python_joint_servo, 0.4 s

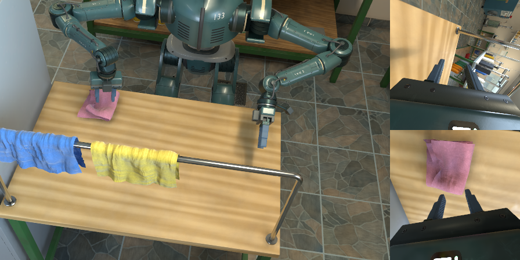R joints 72 76 -72 127 81 -96 31, 362 -326 898, 7 -10 -99, -33 94 -12, 47. L joints 93 68 -101 127 27 -60 -10, 532 264 965, 86 0 -51, 51 0 86, 49. Torso joints 334. Base. Camera 1475 49 2210, -61 -1 -79, -11 99 7
right.servo_j([1.263, 1.320, -1.250, 2.221, 1.406, -1.668, 0.542])
right.gripper.move(0.047)
left.servo_j([1.617, 1.190, -1.760, 2.218, 0.478, -1.041, -0.181])
left.gripper.move(0.049)
torso.move(0.334)
base.move(0.000, 0.000, 0.000)

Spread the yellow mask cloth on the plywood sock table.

right.servo_j([1.352, 1.105, -1.287, 2.149, 1.284, -1.779, 0.419])
right.gripper.move(0.050)
left.servo_j([1.555, 1.092, -1.744, 2.183, 0.292, -1.073, -0.055])
torso.move(0.335)
